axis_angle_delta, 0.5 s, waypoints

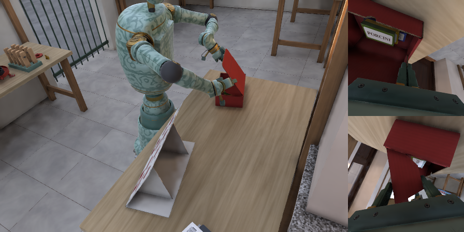R 503 -108 147, 28 87 -42, -83 0 -55, 73. L 476 100 146, 62 1 -78, -8 100 -6, 2. Base. Camera 614 -1345 978, -26 72 -64, 96 26 -10

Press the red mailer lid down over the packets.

right position: 0.0 0.0 0.1; gripper: 6.5
left position: 0.0 0.0 0.0; rotation: -0.78 0.60 -0.19 0.5; gripper: 0.0
base: 0.0 0.1 0.0
